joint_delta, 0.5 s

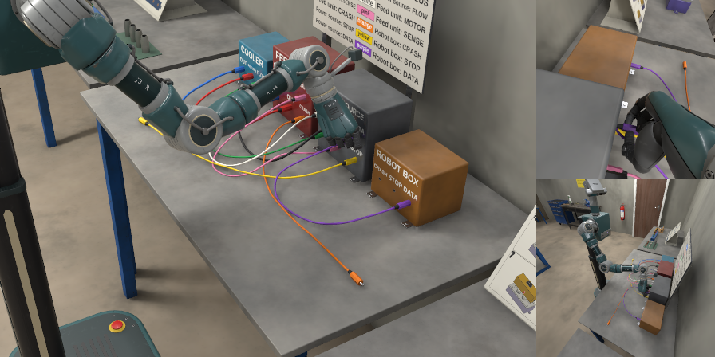R joints 35 12 -18 71 -7 -91 117, 659 -236 102, 42 19 -89, -12 -96 -27, 0, tips 11 38 103, 18 58 107, 7 45 62, -10 43 56, -22 42 51. Torso joints 809. Base. Camera -195 -1412 989, 39 73 -57, 88 -48 0

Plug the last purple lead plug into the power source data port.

R513495498483501509496500t510519488i505478485m500500500r500501499l500500500 B500500501
